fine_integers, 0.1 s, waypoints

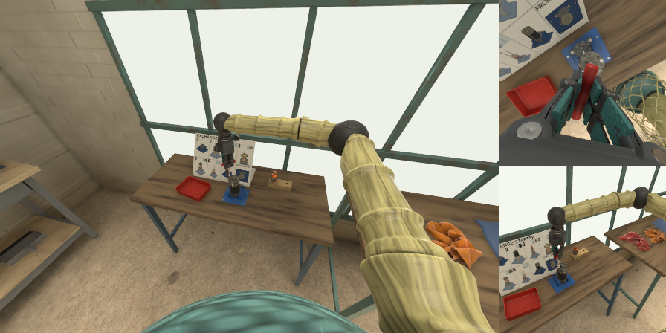R 824 35 267, 1 0 -100, -93 -36 0, 14. Camera 135 -9 820, 76 -8 -64, -10 -99 0
82413,3540,26674,-25926,17738,-115,1393

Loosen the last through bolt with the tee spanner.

82351,3612,26630,-29174,11712,13,0
